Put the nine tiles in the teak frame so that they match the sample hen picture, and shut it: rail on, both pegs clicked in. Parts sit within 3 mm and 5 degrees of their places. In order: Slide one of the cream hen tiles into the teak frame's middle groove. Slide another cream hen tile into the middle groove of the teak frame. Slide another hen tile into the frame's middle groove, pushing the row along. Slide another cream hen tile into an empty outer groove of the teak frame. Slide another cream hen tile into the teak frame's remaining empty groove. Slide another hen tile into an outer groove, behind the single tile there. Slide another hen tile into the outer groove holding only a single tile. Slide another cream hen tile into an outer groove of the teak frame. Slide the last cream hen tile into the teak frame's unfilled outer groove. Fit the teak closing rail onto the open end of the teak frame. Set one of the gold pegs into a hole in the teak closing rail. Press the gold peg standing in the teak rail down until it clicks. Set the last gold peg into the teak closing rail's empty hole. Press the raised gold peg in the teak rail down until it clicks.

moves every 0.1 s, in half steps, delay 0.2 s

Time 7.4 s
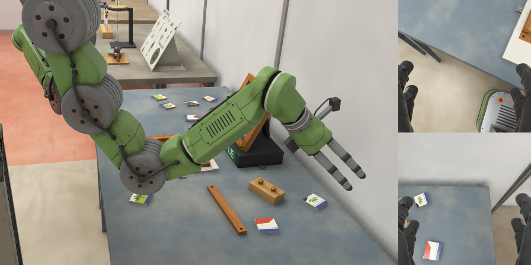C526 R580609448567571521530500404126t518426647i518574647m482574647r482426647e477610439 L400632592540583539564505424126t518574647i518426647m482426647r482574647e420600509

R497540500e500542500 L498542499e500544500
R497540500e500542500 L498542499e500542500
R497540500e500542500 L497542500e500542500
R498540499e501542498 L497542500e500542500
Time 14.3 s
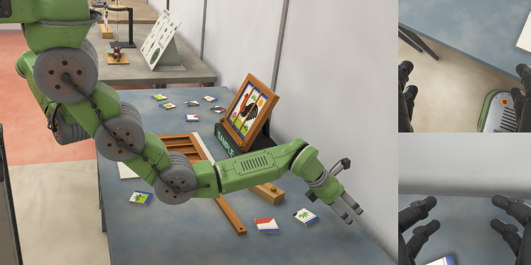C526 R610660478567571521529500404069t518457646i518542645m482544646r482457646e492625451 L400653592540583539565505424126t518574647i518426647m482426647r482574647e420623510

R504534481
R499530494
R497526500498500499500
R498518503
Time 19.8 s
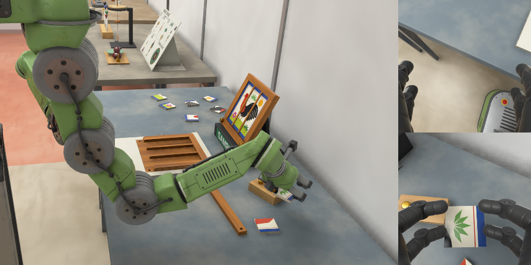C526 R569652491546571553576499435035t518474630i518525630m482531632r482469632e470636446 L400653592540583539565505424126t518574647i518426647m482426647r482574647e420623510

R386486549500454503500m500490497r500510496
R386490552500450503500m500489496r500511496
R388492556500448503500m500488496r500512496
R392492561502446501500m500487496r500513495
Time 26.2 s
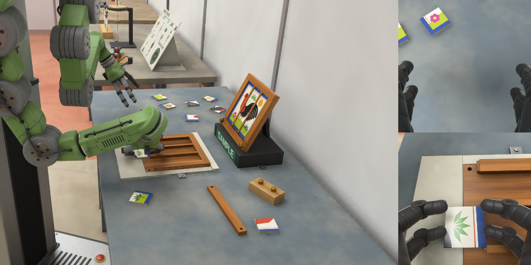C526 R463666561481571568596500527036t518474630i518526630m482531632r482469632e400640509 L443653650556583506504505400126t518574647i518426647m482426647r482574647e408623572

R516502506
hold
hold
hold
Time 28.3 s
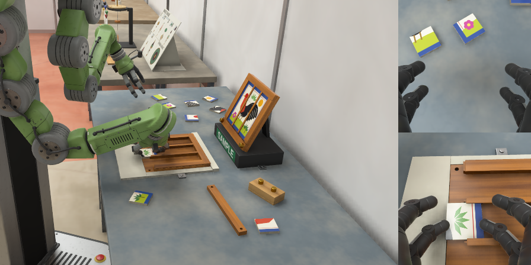C526 R469664560482571568596500526068t518458645i518543645m482528645r482471645e406638510 L449651668551586509511504401103t518560647i518441647m482441647r482559647e407627596

Rt500499500m500500499r500504499 L617488523498480512500t500492500i500504500m500504500r500496500
R496502496m500503499r500501499 L618488483498478514500t500491500i500504499m500504499r500496499
R496480494m500507499r500498499 L603490441496474516500t500498500i500503500m500503500r500497500e540492509
R498454486502502500500m500509499r500495499e502494500 L588492414494472516500t500496500i500515498m500515498r500486498e534488491
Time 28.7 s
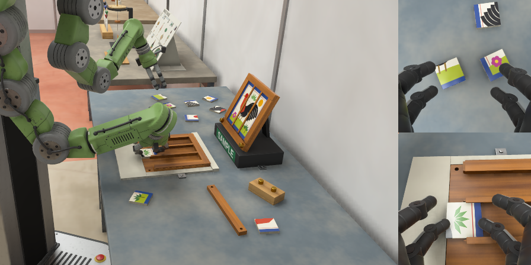C526 R469663560482571567596500526070t518457645i518543645m482527647r482471647e406638509 L471649685540591512524502403079t518551646i518455646m482455646r482545646e415625615

R499438450502510500500m500511499r500489499e504498498 L580496408490468518500t500501500i500501500m500501500r500500499e540474491
R498438412500518500500m500510499r500488499 L578500420487464520500t500498500i500500499m500500499r500500499
R499450392500524500500 L587502462488468516500t500488499i500511498m500511498r500488498
R499462388500524500500 L600508499488476512500t500498500i500496500m500496500r500503501
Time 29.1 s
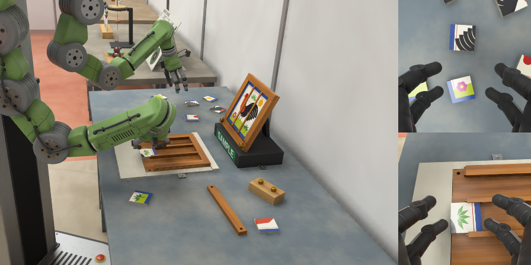C526 R469656555483571568597500523070t518456645i518543645m482536646r482467646e407637508 L492649669524596514544503410066t518546647i518463645m482463645r482537645e423621615

R499470384500526500500 L611514521488480510500t500501499r500506501
R501474376500528502500m500501500r500499500 L617518529490478508500t500504499
R501478370500530502500r500499500 L615524529490478508500e613452553
R499480370498530500500 L607530527490478506500
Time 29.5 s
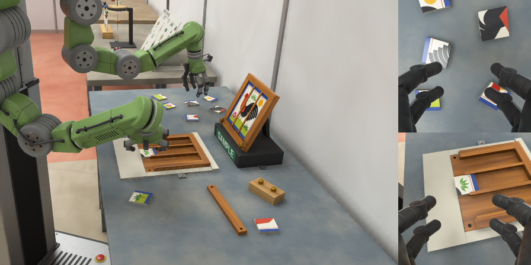C526 R469647534495571570600499508070t518456646i518543645m482542646r482458645e400627503 L509650665511599510559502419061t518541646i518464645m482464645r482536645e443611623

R497482368498532500500 L583534522490480504500
R497484366498532500500 L548536515494484502500
R497484366498534500500 L520526509496490498500
R497486364498536500500
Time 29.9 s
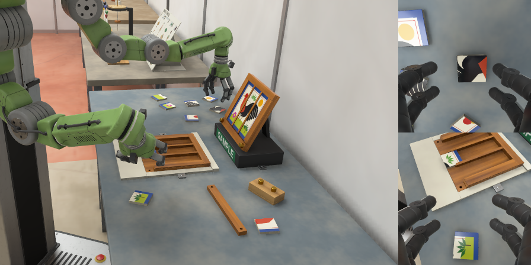C526 R471642504513571570598500482070t518456646i518543645m482543646r482457645e397616497 L535658671500600501573501431070t518543645i518457645m482457645r482543645e467598634

R499486364500536500500 L498500504
R499486364500538500500 L498498502502500498500
R499488368498542502500
R499490372498546502500
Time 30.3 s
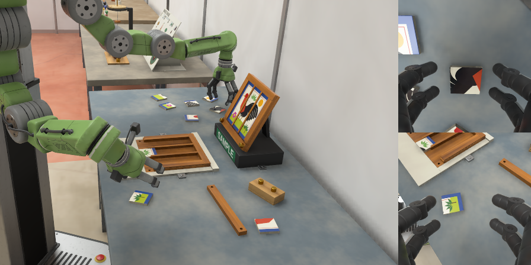C526 R471639475530570565591500458070t518456646i518543645m482543646r482457645e399612488 L538661672500600499576500435070t518543645i518457645m482457645r482543645e470595636

R497492394498546500500t500501500
R498494428498542498500
R497496460496528498500
R498498484498514500500
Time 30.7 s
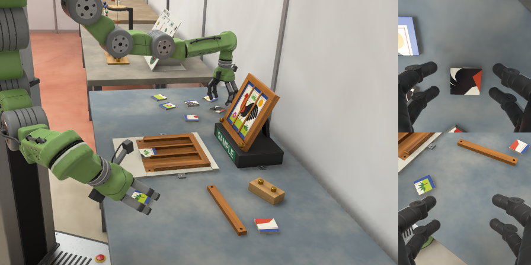C526 R472637449548571553573501432070t518457646i518543645m482543646r482457645e400612478 L538661672500600500576500435070t518543645i518457645m482457645r482543645e470596636

hold
hold
hold
hold
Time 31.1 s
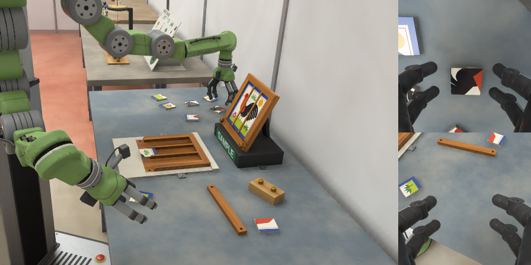C526 R472637444554571545564500423070t518457646i518543645m482543646r482457645e399614478 L538661673500600500576500435070t518543645i518457645m482457645r482543645e470596636

hold
R496498498 L496496498
R496500498 L496496496
hold
hold
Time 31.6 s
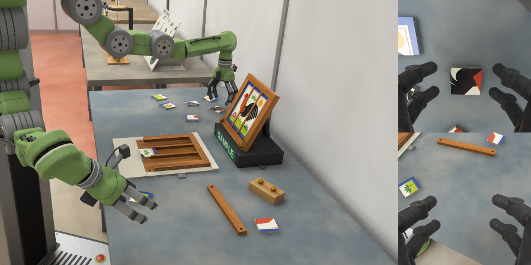C526 R472637443554571545564500423070t518457646i518543645m482543646r482457645e399614478 L538661672500600500576500435070t518543645i518457645m482457645r482543645e470596636

hold
L498512498
L498526496500502500500
L498534496
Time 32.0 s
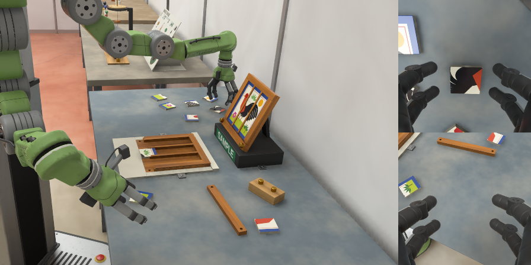C526 R472637443554571545564500423070t518457646i518543645m482543646r482457645e399614478 L538661672500600500576500435070t518543645i518457645m482457645r482543645e470596635

L498532496
L498526498
R496498500 L498520498
L498516500
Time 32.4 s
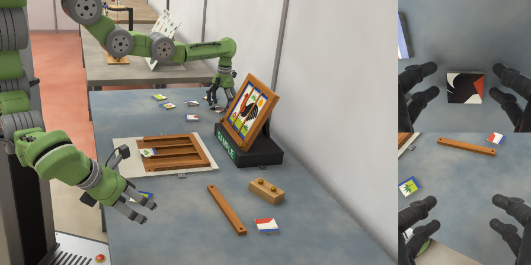C526 R472637443554571545564500423070t518457646i518543645m482543646r482457645e399614478 L538669671500600500575500434070t518543645i518457645m482457645r482543645e470598635

L496514500
R500500500 L496516500
hold
hold
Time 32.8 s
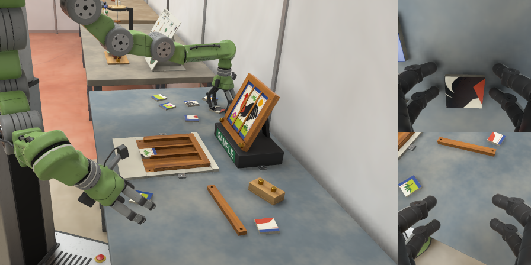C526 R472637443554571545564500423070t518457646i518543645m482543646r482457645e399614478 L538670671500600500575500434070t518543645i518457645m482457645r482543645e471598636

hold
Lt500497496i500503496m500503496r500498496
Lt500493491i500509489m500509489r500492489
Lt500489487i500513487m500513487r500487487
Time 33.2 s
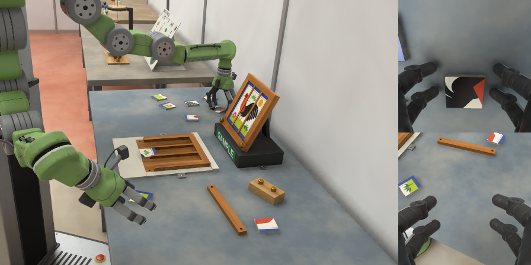C526 R472637443554571545564500423070t518457646i518543645m482543646r482457645e399614478 L538670671500600500575500434070t518543645i518457645m482457645r482543645e471598636

Lt500489489i500512490m500512490r500488490
Lt500492494i500503495m500501497r500501499
Li500502498m500497502r500503502
Lt500498501m500499501r500501501
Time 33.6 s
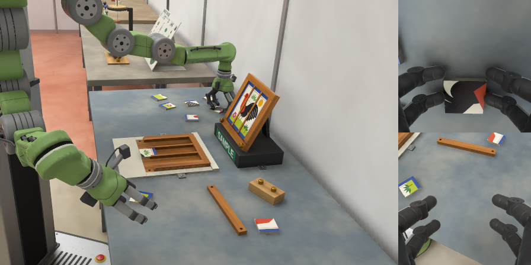C526 R472637443554571545564500423070t518457646i518543645m482543646r482457645e399614478 L538672672500600500575500434043t518530631i518471631m482468632r482532632e470599636

Lt500503506i500506498m500506497r500493497
Lt500503505i500509498m500510495r500489494
Lt500500498i500512498m500512496r500487495
Lt500497494m500511497
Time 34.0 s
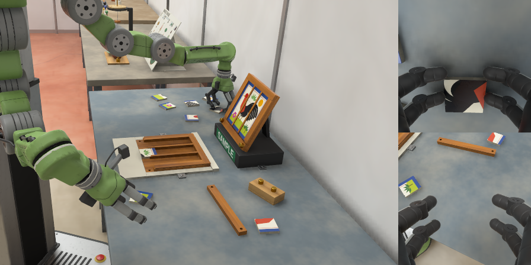C526 R472637443554571545564500423070t518457646i518543645m482543646r482457645e399614478 L538672672500600500575500434040t518528633i518472630m482468632r482533633e470599635

L498498498t500497495m500512497r500488497
L498496498t500498497i500503499m500513496r500487496
L498480498t500498499i500503500m500514496r500486496
L494460498500502500500i500503499m500515495r500485495
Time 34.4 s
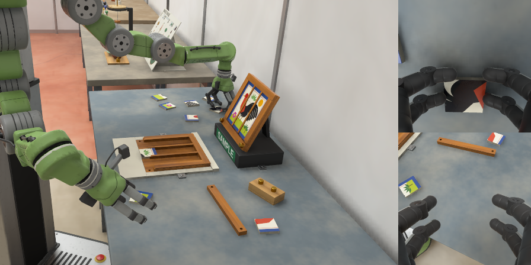C526 R472637443554571545564500423070t518457646i518543645m482543646r482457645e399614478 L538672672500600500575500434028t518527630i518484628m482469631r482531631e470599635

L476440489500514500500i500503499m500516494r500484494
L455430475500528500500t500501502i500488503m500505499r500495499
L431438454500544500500r500494498
L414452434498558502500i500489503m500506498r500493498
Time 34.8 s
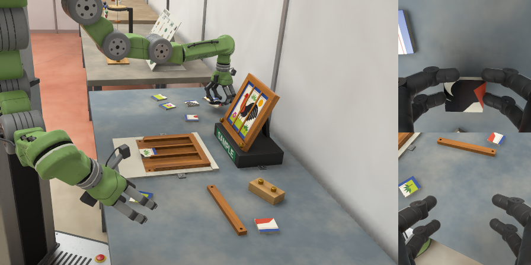C526 R472637443554571545564500423070t518457646i518543645m482543646r482457645e399614478 L536665671500600500572500431023t518526629i518487627m482469632r482531632e468599634

L410468418498564502500m500507498r500492498
L418476410498566502500m500508497r500491497
L428484404498566504500m500509497
L437486400498566504500m500510497r500490497
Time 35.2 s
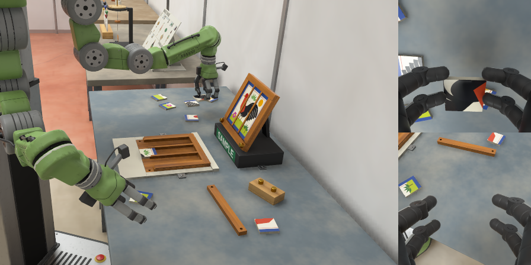C526 R472637443554571545564500423070t518457646i518543645m482543646r482457645e399614478 L518654655502600501535500406036t518527631i518474631m482469632r482531632e451607624

L451488393498566504500m500511496r500489496
L463490389498566504500r500488496
L477494383498566504500m500512496r500487496
L487494376498566504500m500513495r500486495
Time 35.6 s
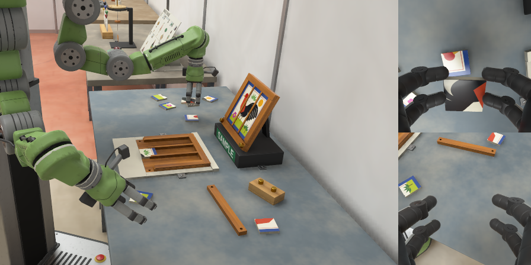C526 R472637443554571545564500423070t518457646i518543645m482543646r482457645e399614478 L506650633502600501487501401037t518527631i518474631m482469632r482531632e436610612

L495496372498562504500m500514495
L497496370498560502500m500515494r500485494e497502470
L491498368498558502500r500484494e499506470
L485498368496556502500m500516493r500483494e499502470
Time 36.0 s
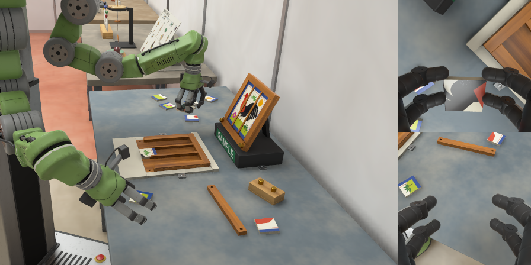C526 R472637443554571545564500423070t518457646i518543645m482543646r482457645e399614478 L503649607500600501444501417037t518527631i518474631m482469632r482531632e430610604

L479498370496556502500m500517493r500483493e499500470
L471498373498554500500m500518493r500482493
L463500375498554500500m500519492r500481492
L457500375498556500500r500480492
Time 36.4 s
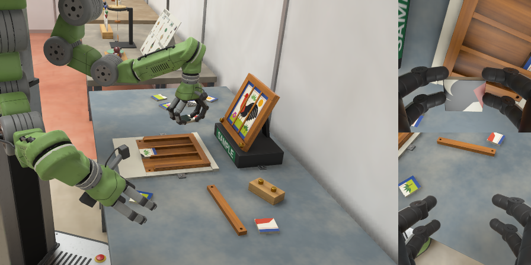C526 R472637443554571545564500423070t518457646i518543645m482543646r482457645e399614478 L500649579500600501415500448037t518527631i518474631m482469632r482531632e429611597

L451500377498560502500m500520491
L449500379498562502500r500479491
L453502383496564502500m500521490r500478491
L457504387496566500500m500522490r500477490e507490458
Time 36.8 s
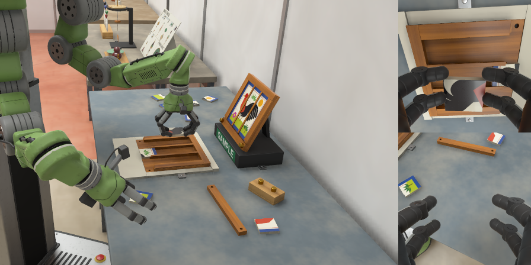C526 R472637443554571545564500423070t518457646i518543645m482543646r482457645e399615478 L491649552500600501401500487037t518527631i518474631m482469632r482531632e428611591

L467504391498566500500m500523489e513484452
L477504393498566500500r500476489e521484443
L489506394498566502500m500524488
L497506398498566500500r500475488
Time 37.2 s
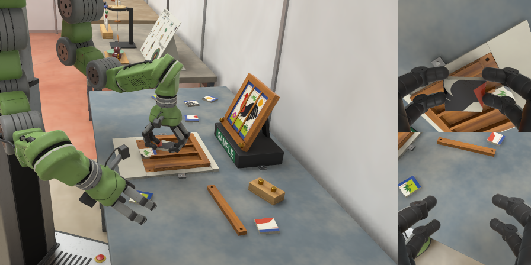C526 R472637443554571545564500423070t518457646i518543645m482543646r482457645e399614478 L483650528500600501406500535037t518527631i518474631m482469632r482531632e430608581

L504506406496566500500m500525487r500474488
L506508414496566500500m500526487r500473487
L508510430498566500500m500527486
L507510446498564498500m500527485r500472486
